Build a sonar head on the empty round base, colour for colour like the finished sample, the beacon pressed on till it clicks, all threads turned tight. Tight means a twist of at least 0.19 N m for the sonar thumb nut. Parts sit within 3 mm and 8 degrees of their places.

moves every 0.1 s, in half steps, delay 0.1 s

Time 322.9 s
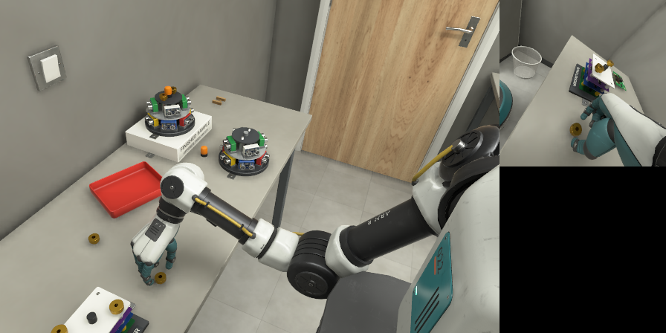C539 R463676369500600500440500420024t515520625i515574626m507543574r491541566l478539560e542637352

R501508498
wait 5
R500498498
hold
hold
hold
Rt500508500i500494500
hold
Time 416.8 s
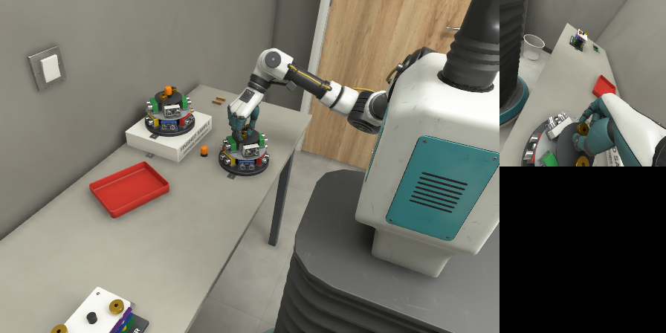C539 R506653480500600499431500427010t515529624i516565625m506543574r490540566l479539559e591619467

R500496498502506500500t500503500i500499501r500500501l500500501
R500496498502512500500t500502499i500499499m500500501r500500501l500500501
R499498496500542500500t501508497i501493497m500500497r500500497l500501498
R497498497500576500500t501513496i502488496l501500497
R497498497500592502500t501513496m500500497r500500497l501500497
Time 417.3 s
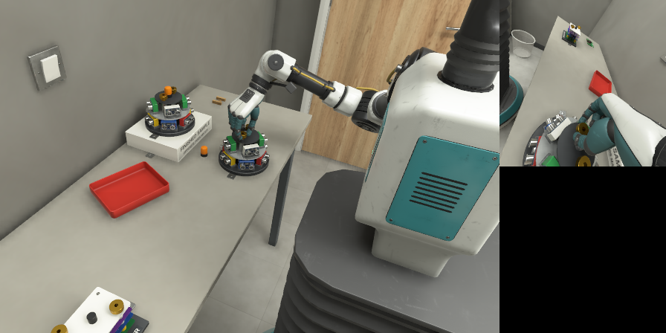C539 R506653479501600500417500444007t515531624i516562624m506544572r490540565l479540558e599617467

R495496495500596502500t501514496i501487496m500500497r500500497l501501498
R495496497500598500500m500500497r500500497l500500498
R494498499500600500500i502486495m500500497r500500497l500500498
R492498502502602500500t502514496i502485495m500500497r500500497l500500498
R494496501502602500500m500500497l500501498
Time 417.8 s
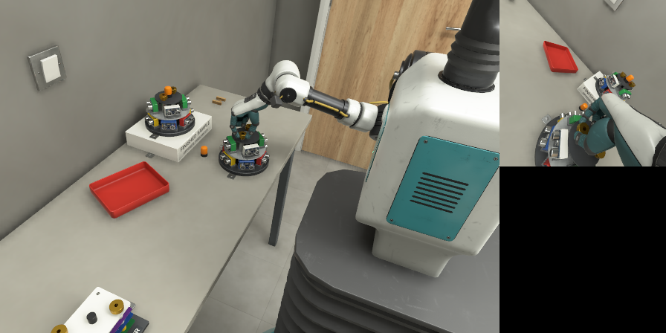C539 R505653479500600499402500518006t515532624i516562625m506544568r490540561l479540555e604626458

R495496503501604498500m500500497r500501497l500501498
R497498505501606498500
R499498504501606498500m500501498l500501498
R501498504501608498500m500501498r499501499
R501496504501604498500
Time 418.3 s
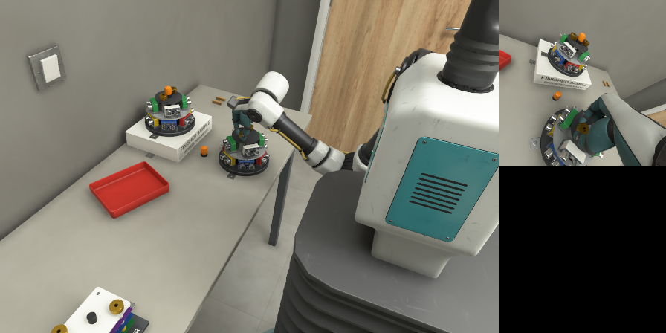C539 R504653480499600499456500590006t515532624i515562625m506545564r490541557l478541552e576645426

R502496501501570498500
R502496500501528498500r500502499
hold
hold
R503496497502496500500t501512496i502489496
